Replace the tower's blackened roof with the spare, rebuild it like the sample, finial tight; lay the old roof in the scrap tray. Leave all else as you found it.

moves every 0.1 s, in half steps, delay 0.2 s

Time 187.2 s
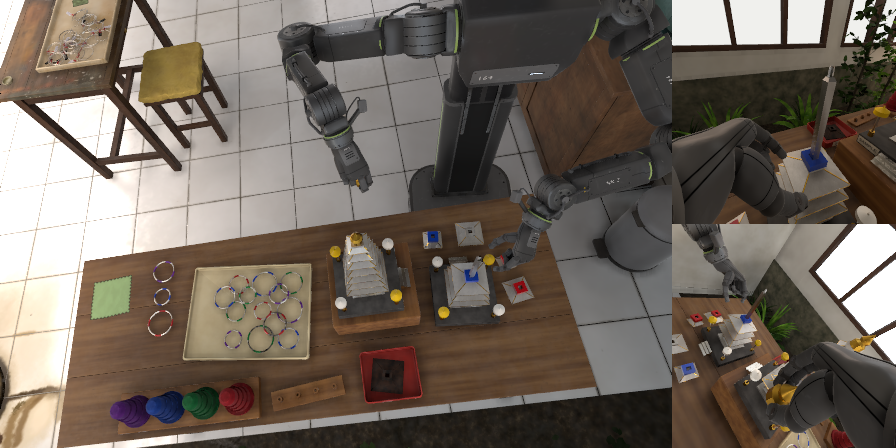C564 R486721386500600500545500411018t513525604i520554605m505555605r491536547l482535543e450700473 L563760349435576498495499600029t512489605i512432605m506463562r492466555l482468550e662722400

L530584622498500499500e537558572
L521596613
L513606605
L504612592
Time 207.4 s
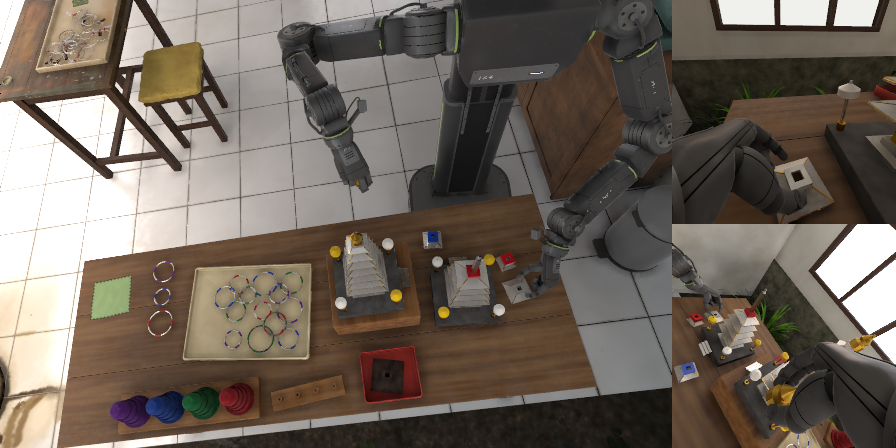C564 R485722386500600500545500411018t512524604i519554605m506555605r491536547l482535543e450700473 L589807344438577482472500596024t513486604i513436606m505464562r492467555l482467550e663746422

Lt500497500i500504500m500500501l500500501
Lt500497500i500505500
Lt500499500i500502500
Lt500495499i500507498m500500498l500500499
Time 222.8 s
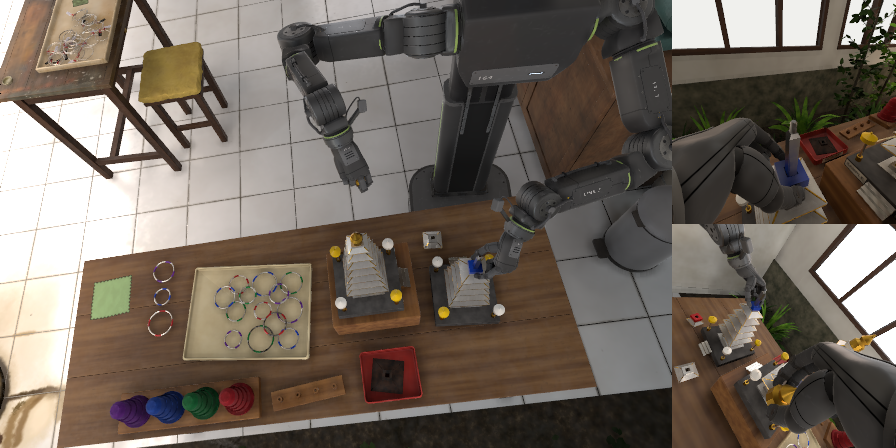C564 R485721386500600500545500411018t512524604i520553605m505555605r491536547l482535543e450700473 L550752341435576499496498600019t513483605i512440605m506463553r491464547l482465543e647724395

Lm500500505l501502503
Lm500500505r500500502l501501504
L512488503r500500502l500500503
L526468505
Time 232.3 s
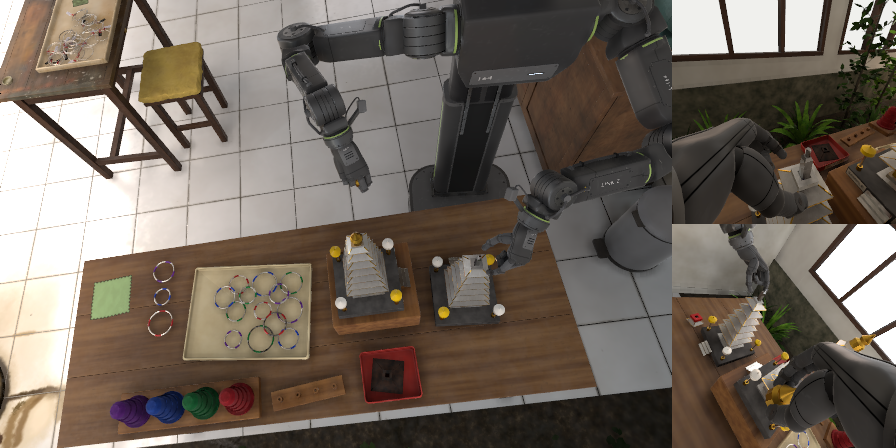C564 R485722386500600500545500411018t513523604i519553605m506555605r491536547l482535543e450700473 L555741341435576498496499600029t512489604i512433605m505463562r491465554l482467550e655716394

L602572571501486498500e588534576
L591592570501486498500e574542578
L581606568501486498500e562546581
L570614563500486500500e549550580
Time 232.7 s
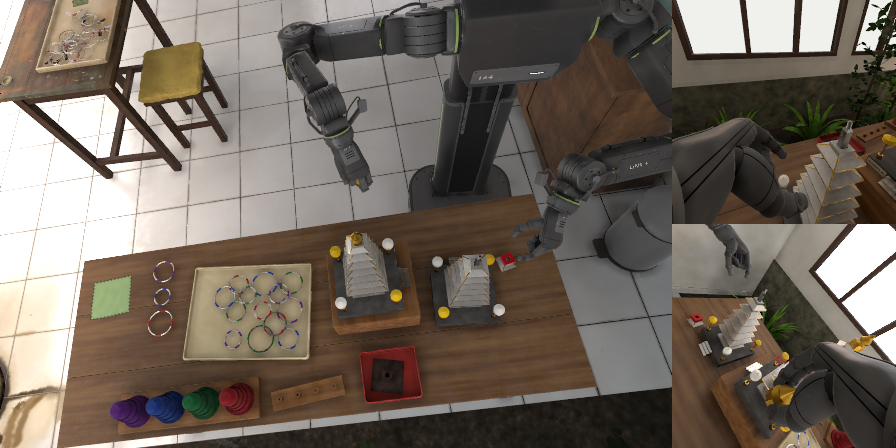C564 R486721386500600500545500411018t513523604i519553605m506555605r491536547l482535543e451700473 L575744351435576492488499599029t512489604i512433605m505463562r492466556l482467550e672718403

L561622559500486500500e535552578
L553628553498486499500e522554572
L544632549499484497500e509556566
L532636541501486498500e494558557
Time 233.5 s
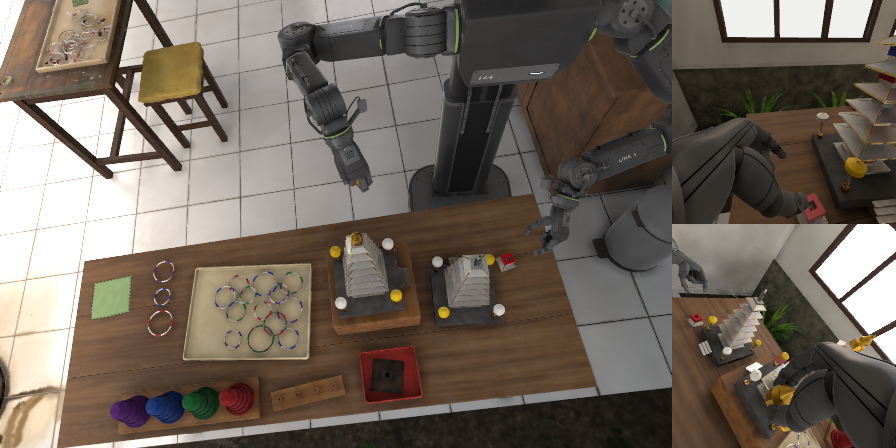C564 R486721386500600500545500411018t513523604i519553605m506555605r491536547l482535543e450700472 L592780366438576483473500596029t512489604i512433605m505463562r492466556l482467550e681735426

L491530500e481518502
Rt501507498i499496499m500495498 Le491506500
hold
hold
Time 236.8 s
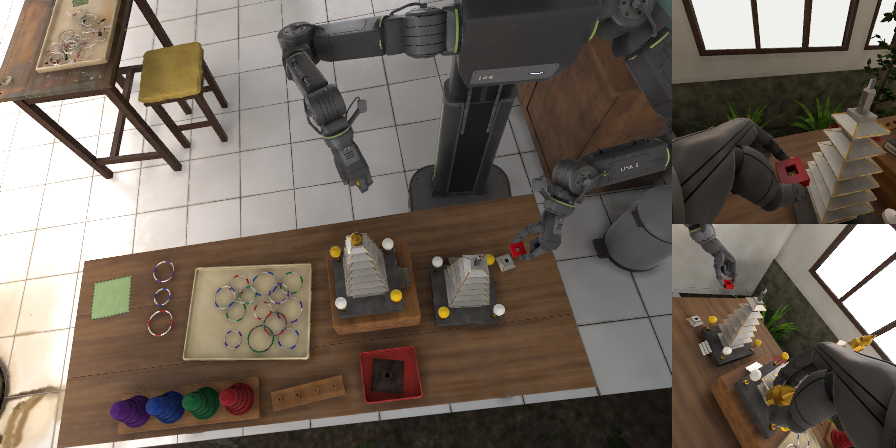C564 R485722386500600500545500411018t512524604i520554605m505555605r491536547l482535543e450700473 L576753351437577489484500599015t513480605i513443605m505462553r492466548l482465544e671723406

Rt501511497 L424384459500514500500
Rm500494497 L412408466500512500500
Ri499495498 L405442476500510500500
L415482488499508502500t502486496r499499499
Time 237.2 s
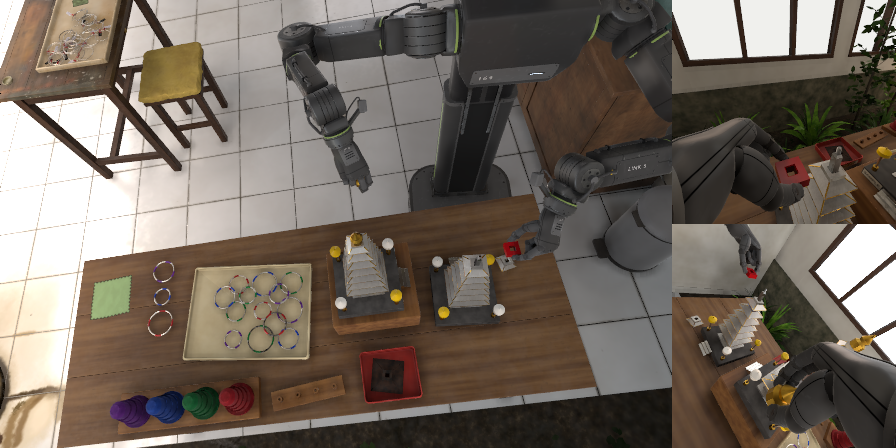C564 R485721386500600500545500411018t512524604i520554605m505555605r491536547l482535543e450700473 L566733344436577494491500600015t513480605i513443605m505462553r492465547l482465543e663712396

Rt502512497i499495499 L437514498
L464526501e468510494
hold
hold
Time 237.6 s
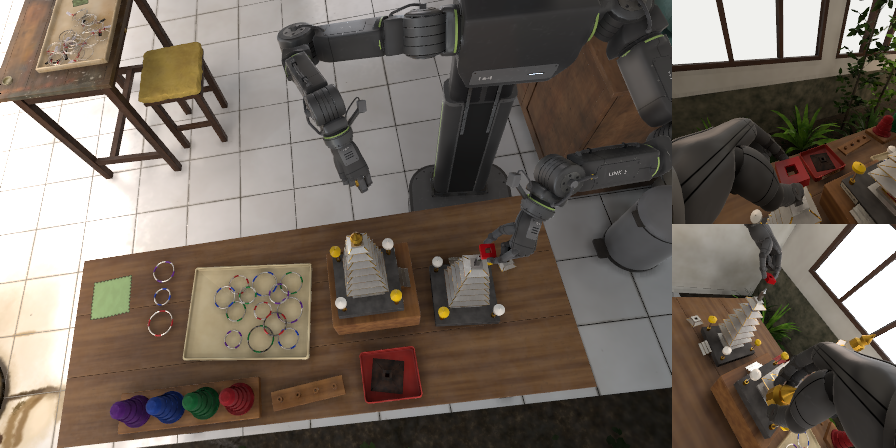C564 R485722386500600500545500411018t512524604i519554604m505555605r491536547l482535543e450700473 L552727341436577498496500600015t513480604i513443605m505462553r491464547l481465542e650709390

hold
hold
hold
hold
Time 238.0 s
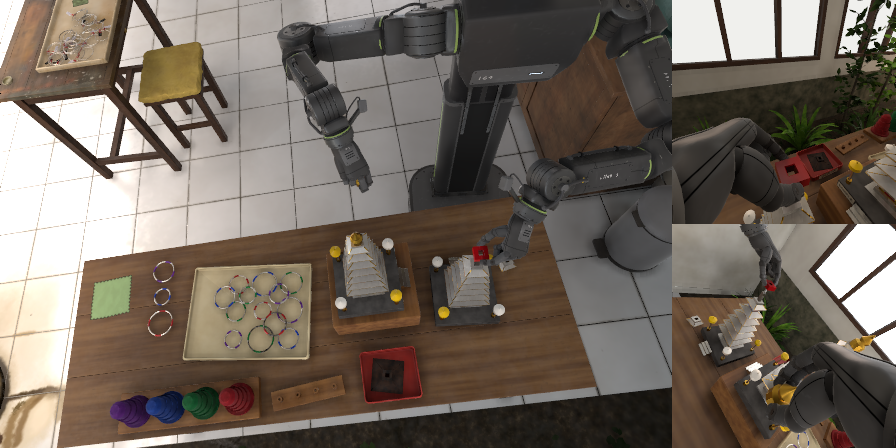C564 R486721386500600500545500411018t513524604i519554605m505555605r491536547l482535543e451700473 L550729341436576498497500600015t513480604i513442605m505462553r491464547l481465542e649709390

hold
L505500504
Rt500511497i499494498
hold
hold
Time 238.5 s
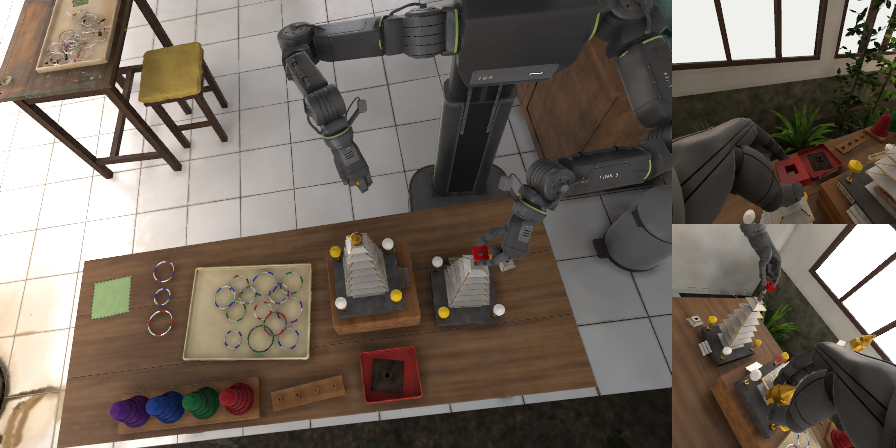C564 R485721386500600500545500411018t513524604i519554605m505555605r491536547l482535543e451700473 L550730341436576498497500600015t513480604i513442605m505462553r491464547l481465542e649709390

L502502501501500498500
L502508501503502499500
L504516502
L504522502
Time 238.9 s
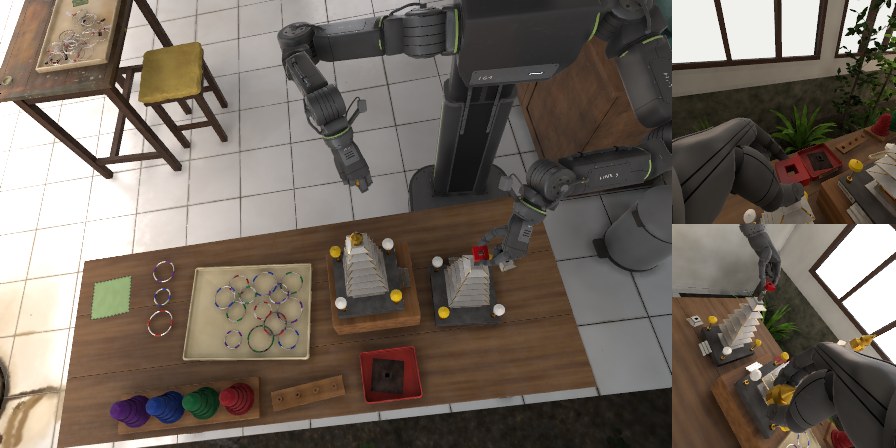C564 R485721386500600500545500411018t512524604i519554605m505555605r491536547l482535543e451700473 L550730341436577498497500600015t513480604i513442605m505462553r491464547l481465542e649710390

L504526502500500500500t500487497
L504530502
L501538503
L501544503
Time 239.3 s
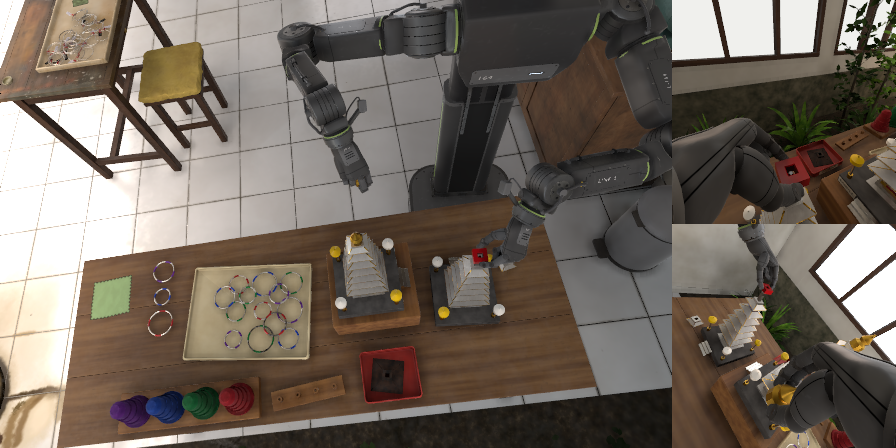C564 R485721386500600500545500411018t512524604i519554605m505555605r491536547l482535543e450700473 L550734341436577499497499600015t513480604i513442605m505462553r491464547l481465542e649711390

L501542503
L503534503t501490498i501510498
L503522503t500497499i500503499
L503512503t500501500i500499500
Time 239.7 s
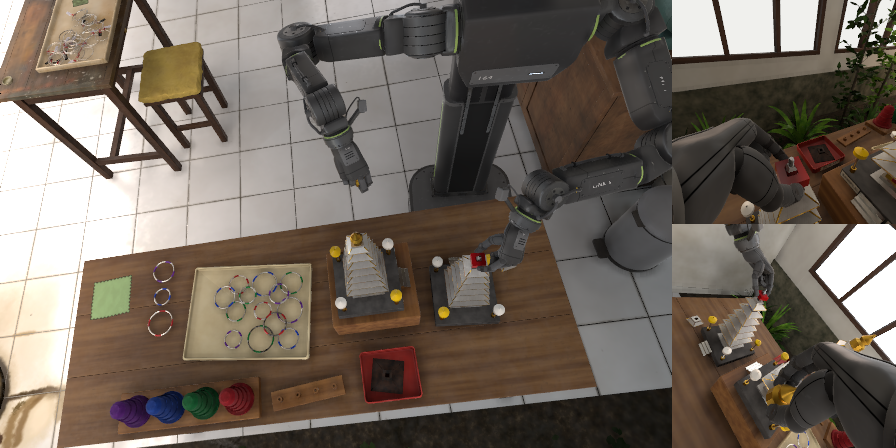C564 R485721386500600500545500411018t512524604i519554605m505555605r491536547l482535543e451700473 L550740341436577499497499600015t512480604i513442605m505462553r491464547l481465542e649715392

Lt500501500i500499500
Lt500502500i500499500
Lt500502500i500498500
Lt500505500i500494500m500500501r500501501l500500501
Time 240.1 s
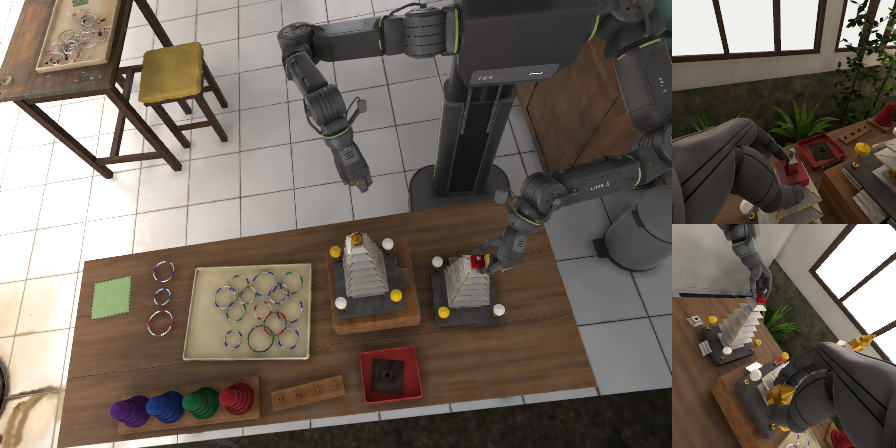C564 R485721386500600500545500411018t512524604i519554605m505555605r491536547l482535543e451700473 L550743341436577499497499600018t512481604i512440606m505462553r491464547l481465542e649717392

Lt500507500i500493500m500501505l501502502
Lm500500505r500500504l500501503
Lm500500505r500501504l501502504
Lm500500505r500501506l501501505
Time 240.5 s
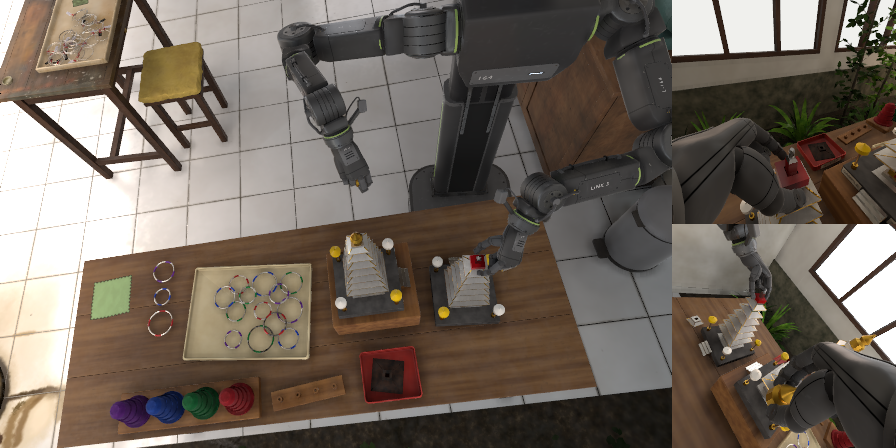C564 R485721386500600500545500411018t512524604i519554605m505555605r491536547l482535543e451700473 L550743341436577499497499600026t512487604i512434606m505463556r491465548l482466544e649717392

L512490503m500501504
L527472504r500500503
L550458510500498500500l500500501e547472504
Rt500512496m500494498 L579454521500496500500r500500501
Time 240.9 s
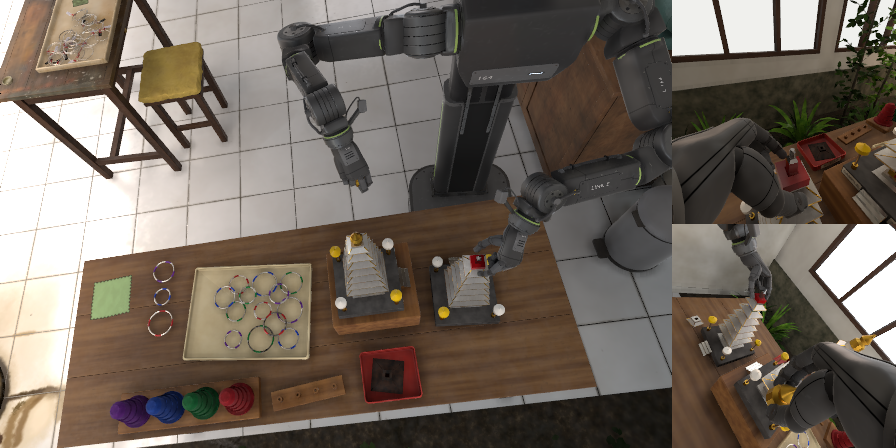C564 R485722386500600500545500411018t512524604i519554605m505555605r491536547l482535543e450700473 L551742341436577499497499600028t512489604i512433605m505463562r491466554l482468549e649717392

L598470536500492500500
L607500549500490500500
L607536560500488500500
L599564563500488500500
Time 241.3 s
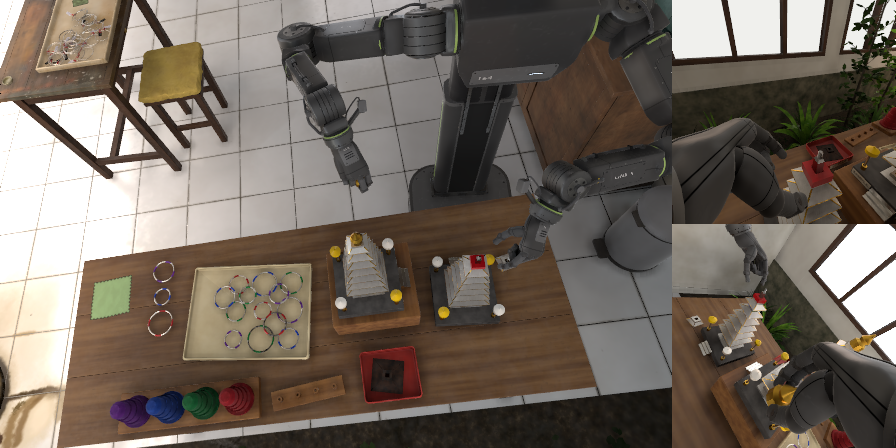C564 R485722386500600500545500411018t512524604i519554605m505555605r491536547l482535543e450700473 L562736344436577497494499600028t512489604i512433605m505464562r491466555l482468550e658713394

L587584564500486500500e575538572
L577596562500486500500
L570606559500486500500
L563612555500488500500
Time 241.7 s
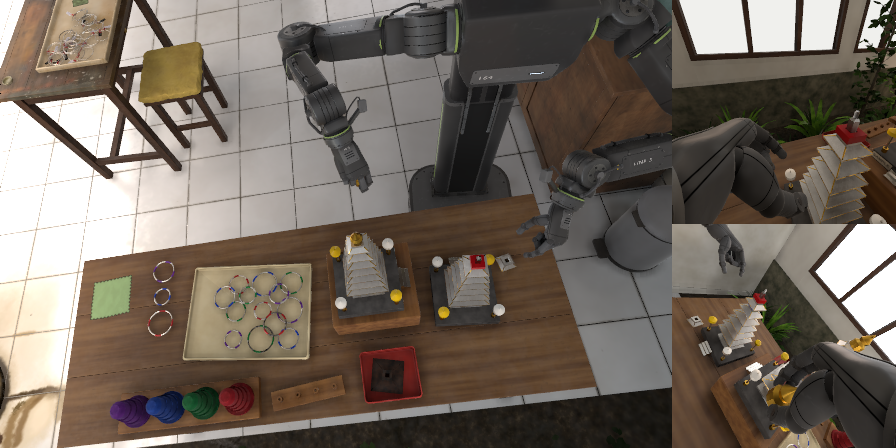C564 R485721386500600500545500411018t512524604i519554605m505555605r491536547l482535543e451700473 L578746353436577492487500599028t512489604i512433605m505464562r491466555l482468550e673718404

L555618552500488500500
L546622548501488498500e519548564
L540626543500486500500e508550559
L532628537500486500500e498552552
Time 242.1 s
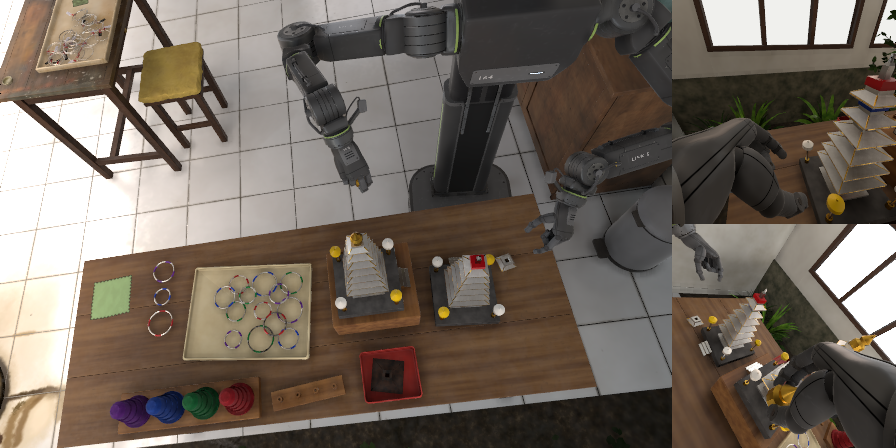C564 R485721386500600500545500411018t512524604i519554605m505555605r491536547l482535543e450700473 L588764361437577487480500598028t512489604i512433605m505464562r491466555l482468550e681726416

L521628532500486500500e485558546
L509624524500488500500e472558538
L499608517
L490584508
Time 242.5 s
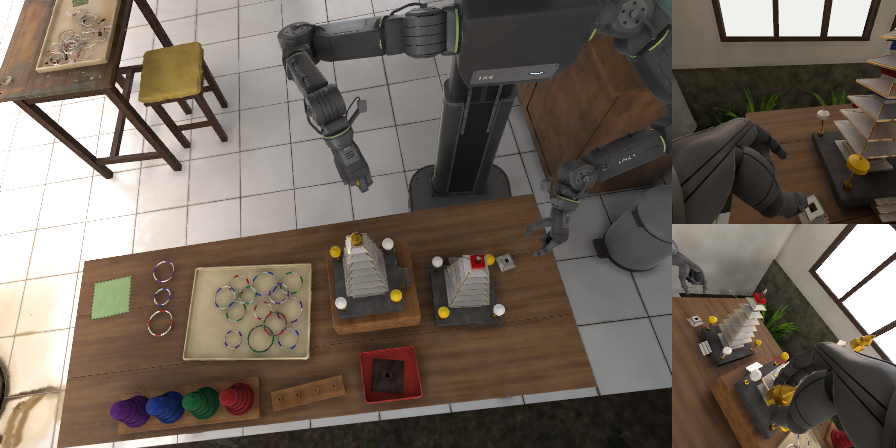C564 R486721386500600500545500411018t512524604i519554605m505555605r491536547l482535543e450700472 L593785366438577483473500596028t512489604i512433605m505464562r491466555l482468550e681734425

L489554504
hold
L497510501
hold
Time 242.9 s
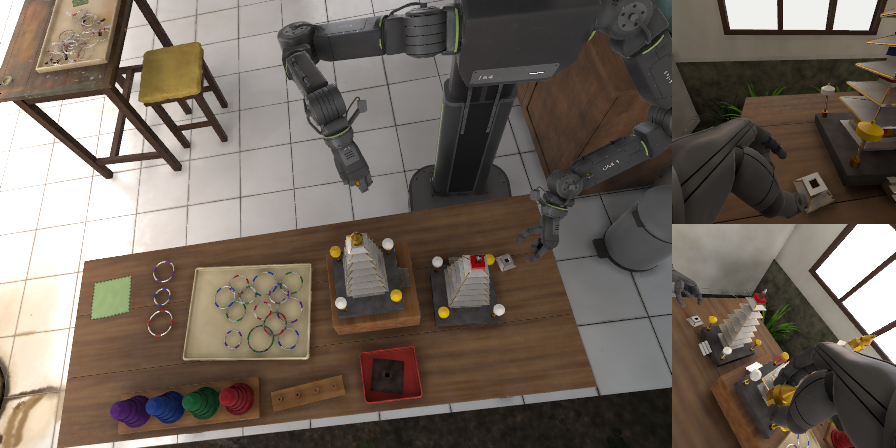C564 R485721386500600500545500411018t512524604i519554605m505555605r491536547l482535543e450700473 L591798367439577481470500596028t512489604i512433605m505464562r491466555l482468550e676741429

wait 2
Rt502512497
hold
L502498501
L502498501500498500500
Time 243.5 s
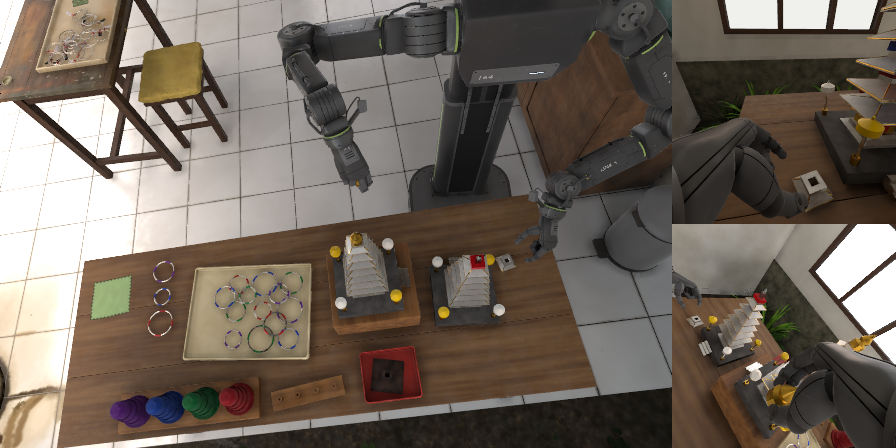C564 R485721386500600500545500411018t512524604i519554605m505555605r491536547l482535543e450700473 L591799367439577481470500595028t512489604i512433605m505464562r491466555l482468550e675742429

hold
hold
hold
L483522494t500497500i500503500
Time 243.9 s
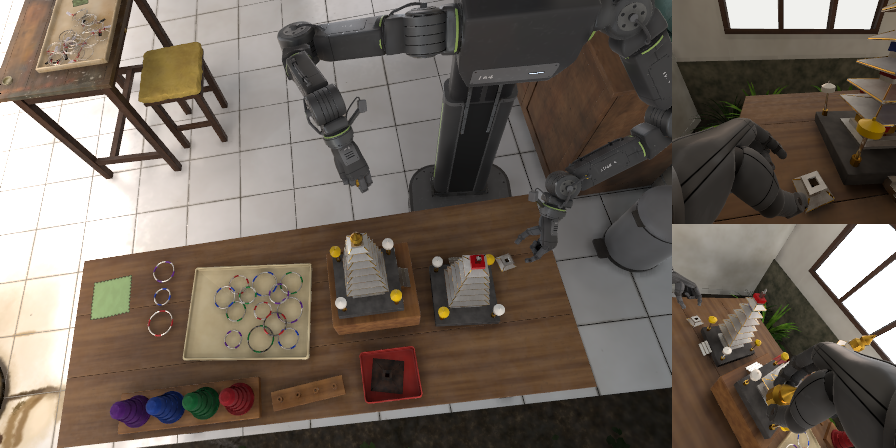C564 R485721386500600500545500411018t512524604i519554605m505555605r491536547l482535543e450700473 L591799367439577481470500595028t512489604i512433605m505464562r491466555l482468550e675742429

L466544489498500499500t501496500
L454558485t501492499i501508499m500500499r500500499l500499499
L455556488t500496500i500504500m500500501r500500501l500499500e441534488
L468540492t500493500i500505500r500500501
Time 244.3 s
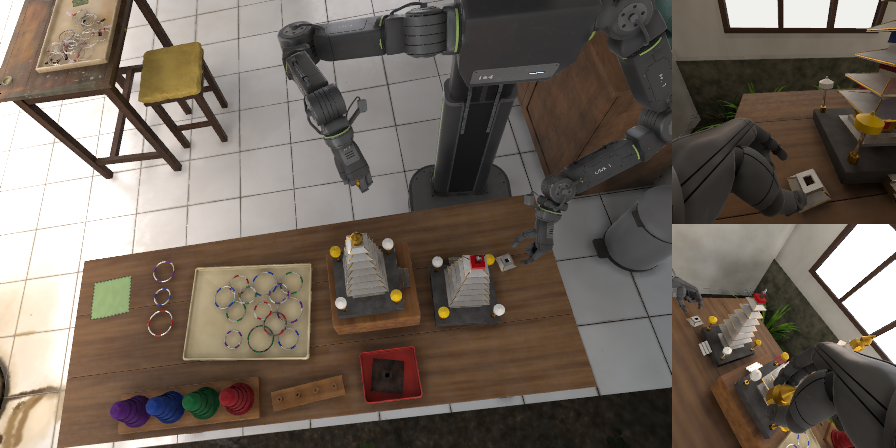C564 R486721386500600500545500411018t512524604i519554605m505555605r491536547l482535543e450700473 L588803366439577480469500595024t512486604i512435605m505464562r491466555l482468550e673744429

L482522496t500492500i500504500m500500501
Lt500497500i500505500
Lt500497500i500505500
Lt500499500i500502500
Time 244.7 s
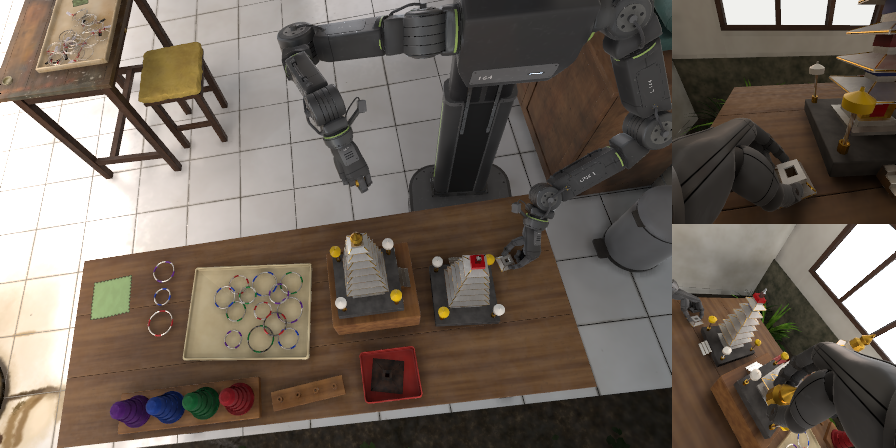C564 R485722386500600500545500411018t512524604i519554605m505555605r491536547l482535543e450700472 L583809364439577480469500595013t513478604i513441605m505464563r491466556l482467550e665749427

Lt501493498i501506498m500500498r500500498l501500499
Lt501488497i502511497m500500497l501500498
Lt501488497i502512497r500500497
L502484501t501488497i501512497m500500497l500500498
L502458501t501488497i501513497m500500497r500500498l500500498
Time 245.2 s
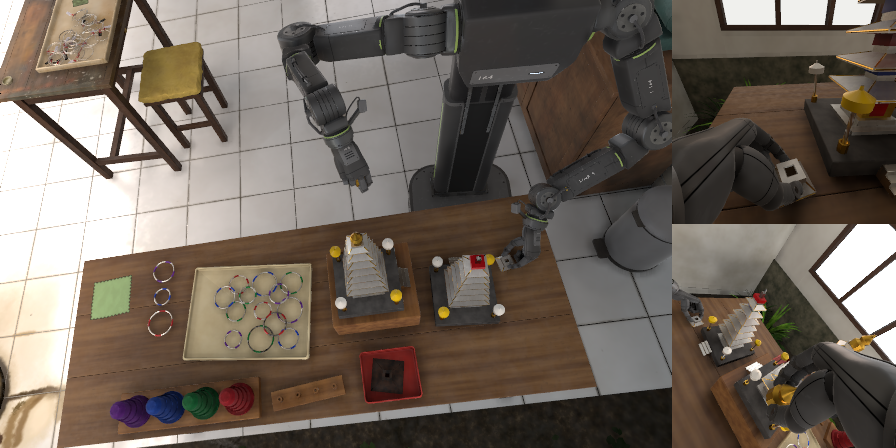C564 R485721386500600500545500411018t512524604i519554605m505555605r491536547l482535543e450700472 L582809364439577480469500595011t513478604i513443605m505464561r491466554l482467549e664749427

L502422496r500500498
L500390491499504502500t501487497m500500497r500500498l501499498e535456468
L497368483499508502500
L496358476500512500500m500500497r500500498l500500498
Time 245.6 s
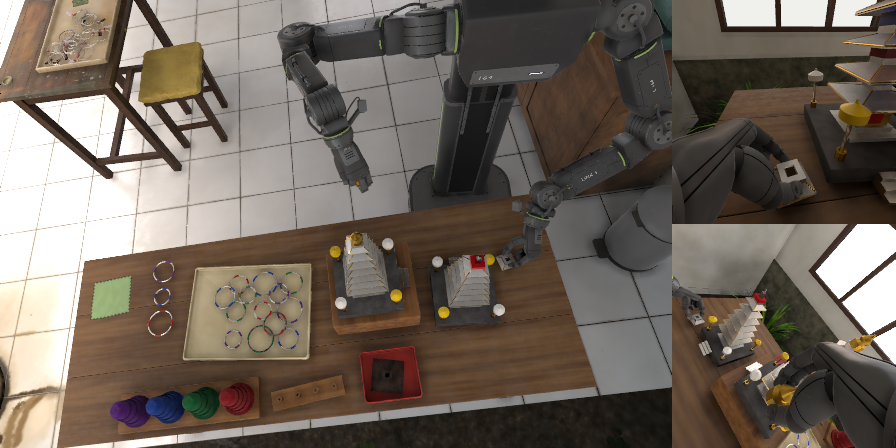C564 R485721386500600500545500411018t512524604i519554605m505555605r491536547l482535543e450700472 L582804364439577480469500595011t513478604i513444605m505464558r491466552l482467546e666747427

L491354472500512500500e528434445
L488354468500512500500m500499498r500499498l500500498e520432443
L486354467500512500500e513430442
L485354466500514500500e507426442
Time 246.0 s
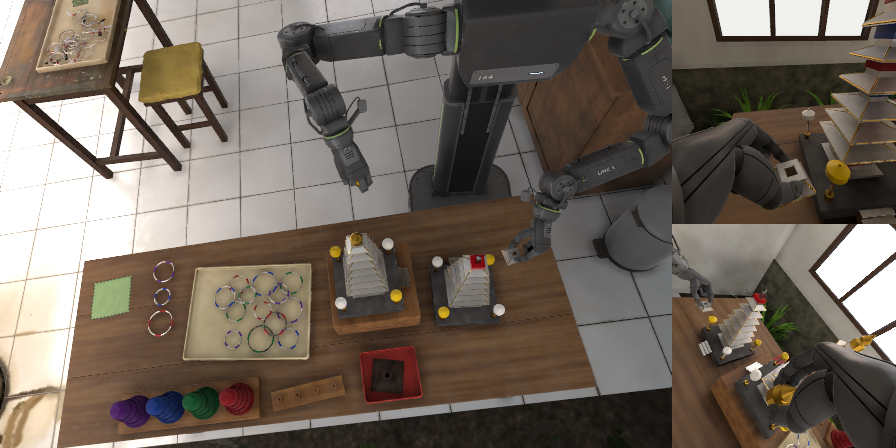C564 R485721386500600500545500411018t512524604i519554605m505555605r491536547l482535543e450700473 L582786361438577482473501596011t513477604i513444606m505464555r492466550l482466544e672738419

L481356465500514500500m500499499r500499499l500499500e498428442
L477356463500514500500e492426441
L471358462499512502500e483426441
L465358462499512502500
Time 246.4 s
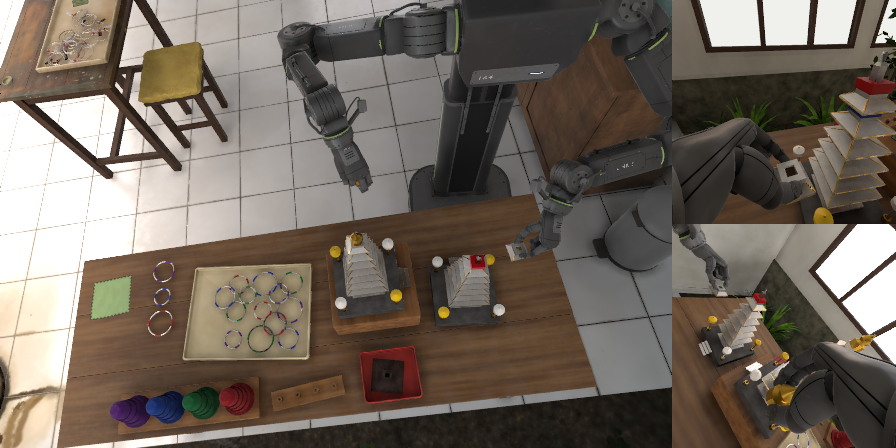C564 R485721386500600500545500411018t512524604i519554605m505555605r491536547l482535543e450700473 L579763355438577487480501598011t513477604i513444606m505463553r492465548l482466543e673727410

L458362461499512502500
L449366459500514500500
L437380460500512500500
L421398461500512500500e420442444
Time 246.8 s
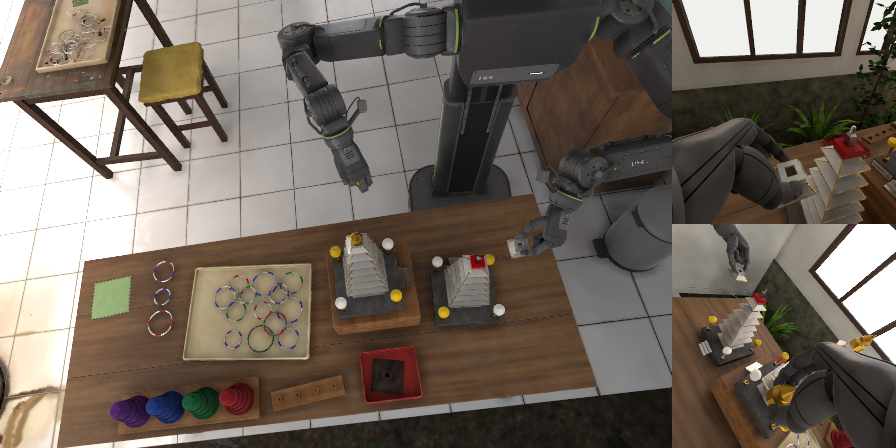C564 R485721386500600500545500411018t512524604i519554605m505555605r491536547l482535543e450700473 L574740349437577491486500599012t513477604i513444606m505462552r492465548l482465543e669715401

L410438470499510502500e416460453
L408484480499510502500e417484464
L421524490e430508479
L446546497
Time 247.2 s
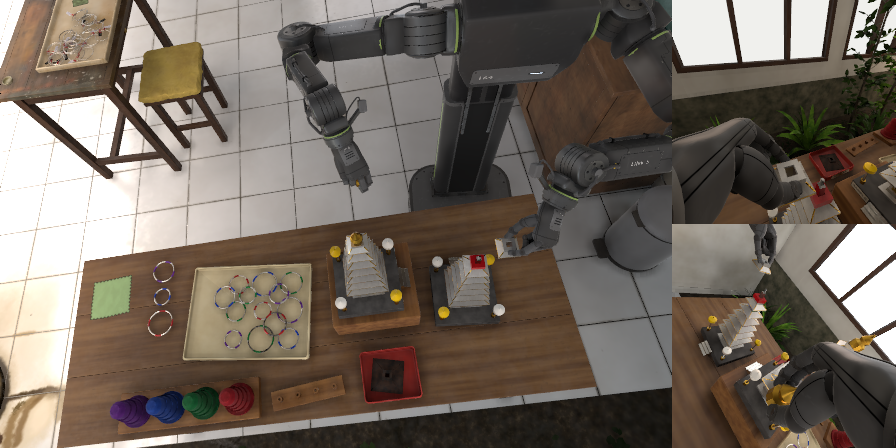C564 R485721386500600500545500411018t512524604i519554605m505555605r491536547l482535543e451700473 L563722343436577496493500600012t513477604i513444606m505462552r492465548l482465543e658706392

L472544503
hold
hold
hold
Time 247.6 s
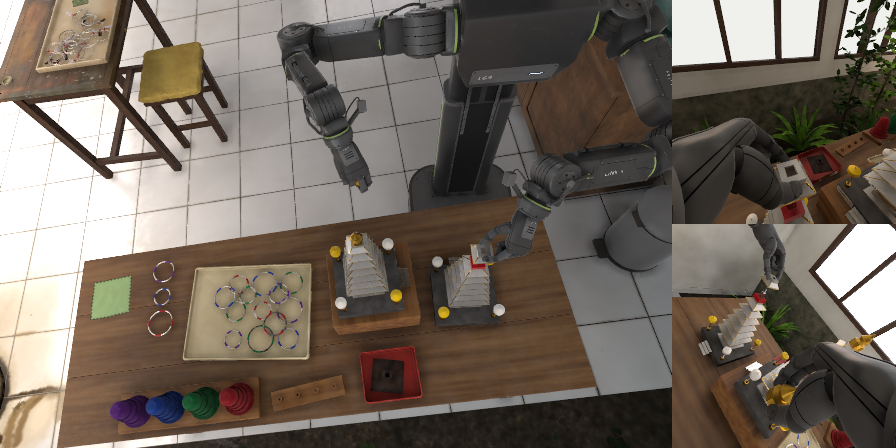C564 R485722386500600500545500411018t512524604i519554605m505555605r491536547l482535543e451700473 L551724341436577498497500600012t513477604i513444606m505462552r492465548l482465543e649708389

L501500503
hold
hold
L504504502
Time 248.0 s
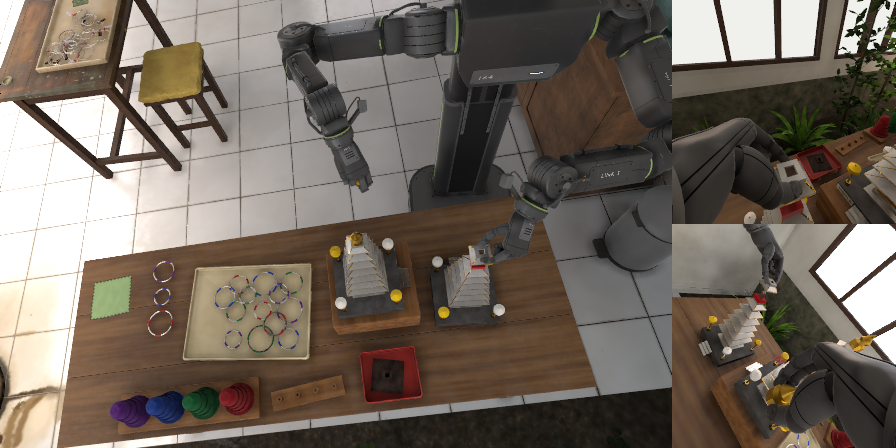C564 R485721386500600500545500411018t512524604i519554605m505555605r491536547l482535543e451700473 L550727341436577498497500600012t513477604i513444606m505462552r492465548l482465543e648709390

L504510502502498501500
L503520503
L503526503
L503532503
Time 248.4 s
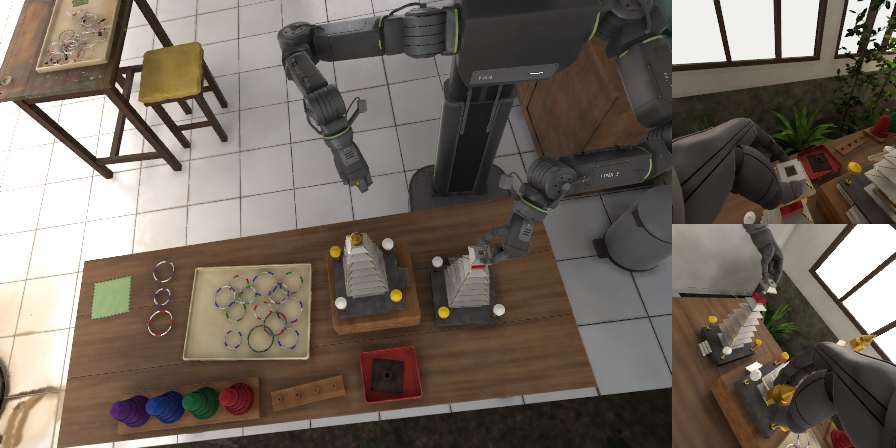C564 R485721386500600500545500411018t512524604i519554605m505555605r491536547l482535543e451700473 L550728341436577498497500600012t513477604i513444606m505462552r492465548l482465543e648709390

L503534503
L504534502
L503532503t501491497i501509497r500499499
L504522502t500497499i500503499r500500499
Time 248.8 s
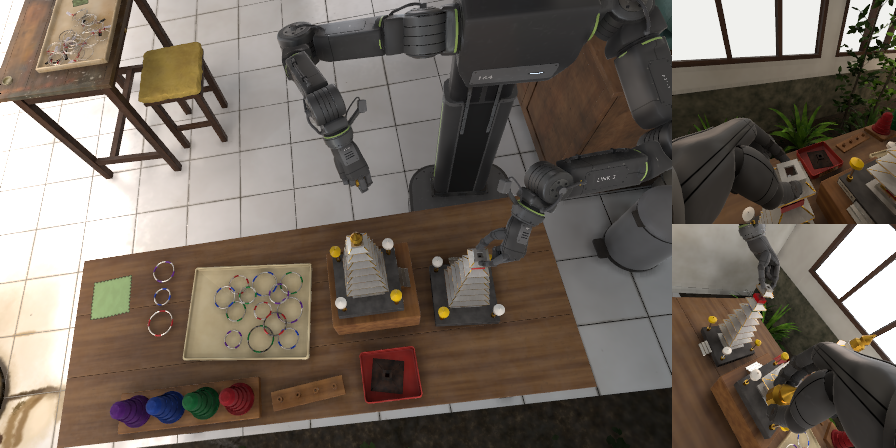C564 R485721386500600500545500411018t512524604i519554605m505555605r491536547l482535543e451700473 L550732341436576498496499600012t513477604i513444606m505462552r492465548l482465543e648712391

L501514503t500501500i500499500r500501500
Lt500501500i500499500r500500501
Lt500502500i500498500
Lt500502500i500498500
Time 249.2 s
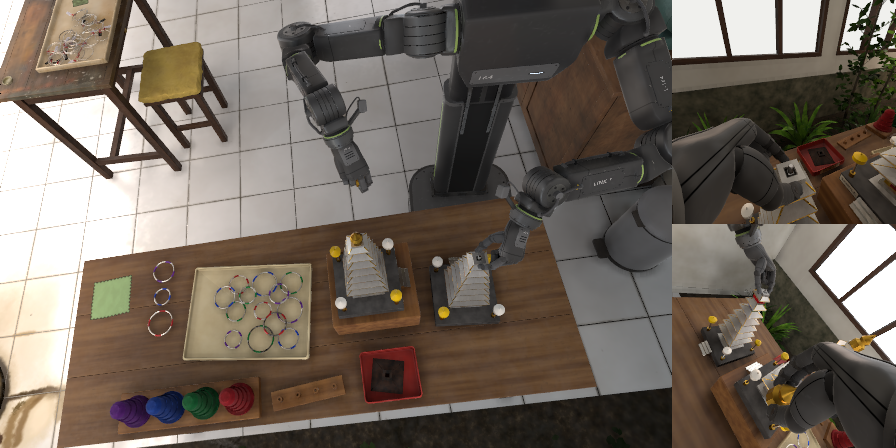C564 R485721386500600500545500411018t512524604i519554605m505555605r491536547l482535543e451700473 L550737341436576498496499600014t512478604i512443605m505462552r492465547l482465543e648715392

Lt500505500i500495500m500500501r500501501l500501501
Lt500509500i500491500m500501505r500502503l500501503
Lr500501502
Lm500500505r500500502
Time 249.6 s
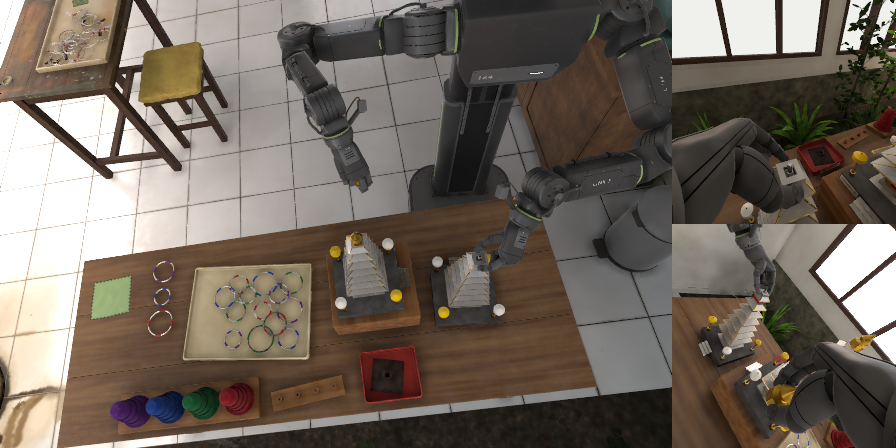C564 R485722386500600500545500411018t512524604i519554605m505555605r491536547l482535543e451700473 L550737341436576498496499600020t512482604i513438605m505462553r492465549l482466544e648715392

Li500499500m500500505r500500502l501502503
L505498504
Lm500501503r500500502
Lr500500502l500500501
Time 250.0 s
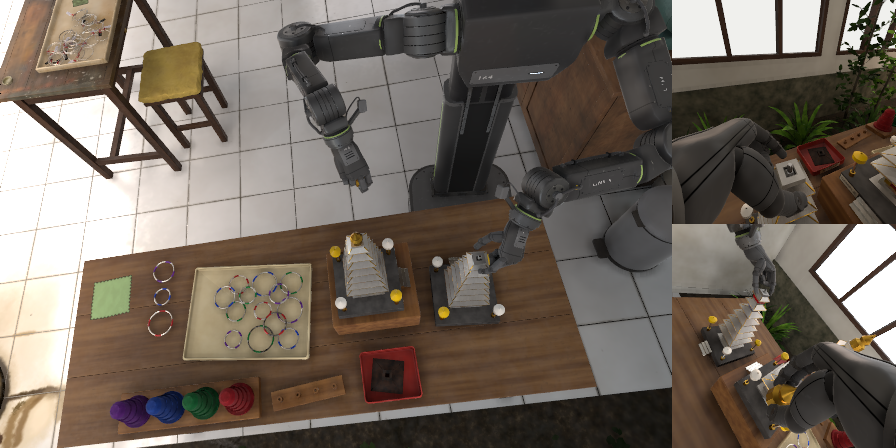C564 R485721386500600500545500411018t512524604i519554605m505555605r491536547l482535543e451700473 L550737341436576498496499600029t512489604i512432605m505463560r492466552l482467547e648715392

hold
Lr500500502l500500501
hold
Ll500499501
R513496495 L510488502
R535494481 L525470503e521480498
R561488462 L551458504e545472503
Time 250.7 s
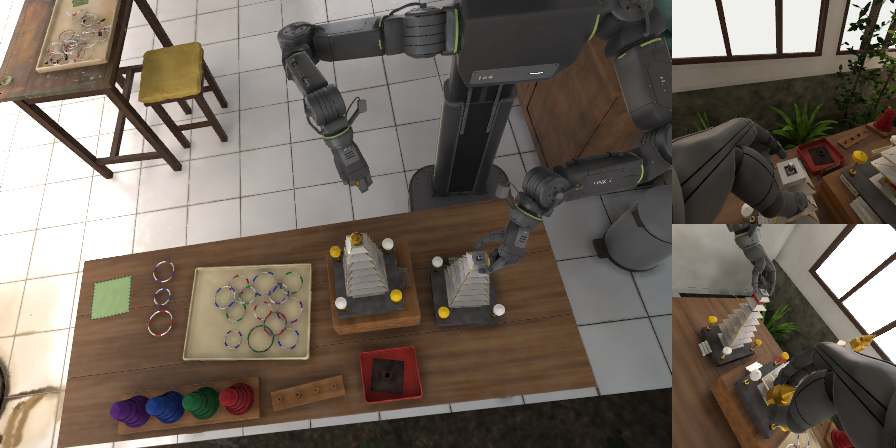C564 R485721386500600500545500411018t512524604i519554605m505555605r491536547l482535543e451700473 L550737341436576498496499600028t512489604i512433605m505464562r492466555l482468550e648715392

R587480445 L581458502e568472514
R604472436 L607472503e589478528
R614468429 L627492501500502500500
R619470429 L638512502
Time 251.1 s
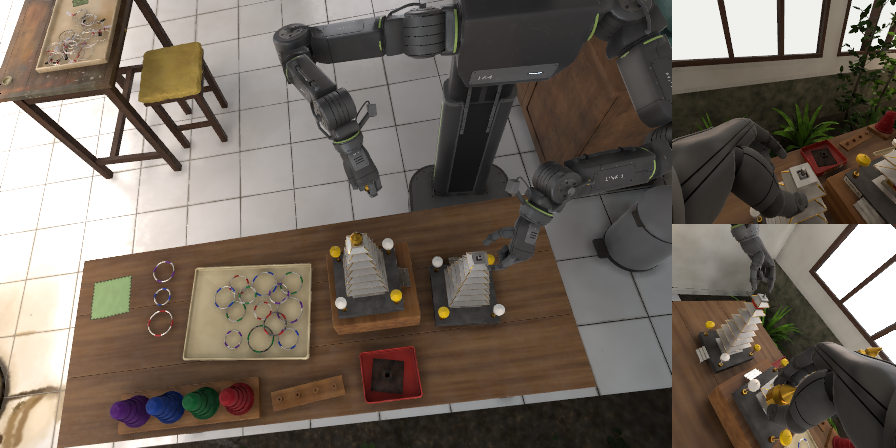C564 R492720381500600501545500411018t512524604i519554605m505555605r491536547l482535543e449695465 L556733341436577498496500600028t512489604i512433605m505464562r492466555l482467550e654712392

R619472427 L639526500498502499500
R619478427 L623526501498502499500
R618484425e558422375 L598520501
R620492425 L565512501
